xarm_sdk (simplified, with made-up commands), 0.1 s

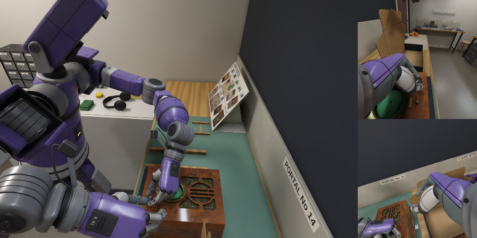R 420 -390 1254, 35 62 -71, 87 -50 -1, 17, tips 15 24 125, 15 69 126, 6 44 74, -10 40 66. L 379 -247 1065, -55 -21 -81, -35 94 0, 8, tips 16 -30 124, 15 -62 125, 7 -45 63, -10 -43 56. Base. Camera 483 -619 1641, -5 81 -58, 100 7 2
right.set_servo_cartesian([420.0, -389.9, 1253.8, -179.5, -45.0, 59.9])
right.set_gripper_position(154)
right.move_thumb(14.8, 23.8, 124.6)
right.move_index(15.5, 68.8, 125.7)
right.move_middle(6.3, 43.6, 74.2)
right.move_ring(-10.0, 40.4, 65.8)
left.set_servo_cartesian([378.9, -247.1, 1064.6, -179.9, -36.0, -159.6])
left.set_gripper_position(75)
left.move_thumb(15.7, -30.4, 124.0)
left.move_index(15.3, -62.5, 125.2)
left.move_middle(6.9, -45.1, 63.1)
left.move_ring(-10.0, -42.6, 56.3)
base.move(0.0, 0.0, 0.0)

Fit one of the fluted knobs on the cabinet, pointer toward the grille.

right.set_servo_cartesian([419.9, -390.1, 1253.9, -179.5, -45.0, 59.9])
right.set_gripper_position(155)
right.move_thumb(15.2, 23.8, 124.7)
right.move_index(15.3, 69.0, 125.7)
right.move_ring(-10.0, 40.4, 65.9)
left.set_servo_cartesian([379.0, -247.3, 1061.1, -179.9, -36.0, -159.6])
left.set_gripper_position(0)
left.move_thumb(16.3, -37.4, 122.3)
left.move_index(16.2, -55.6, 123.4)
left.move_middle(6.9, -45.1, 63.3)
left.move_ring(-10.0, -42.5, 56.3)
base.move(0.0, 0.1, 0.0)
